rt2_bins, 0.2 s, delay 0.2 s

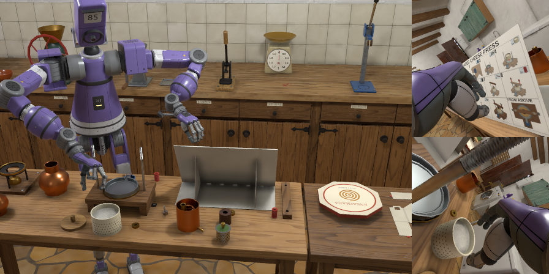R 578 -119 979, 49 -14 -86, 55 82 18, 63, tips 15 8 125, 23 86 126, 7 86 126, -10 40 66. L 398 359 1011, 46 16 -87, -84 -26 -48, 17, tips 15 -31 124, 21 -63 125, 4 -63 125, -13 -64 122. Base. Camera 2238 -241 1959, -85 30 -43, 34 94 -2

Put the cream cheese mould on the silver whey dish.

0 137 134 121 112 127 153 87 128 128 128 128 128 128 128 128 128 128 128 128 128 128 128 128 128 128 209 128 128 128 128 128 128 128 128 128 128 128 128 128 128 128
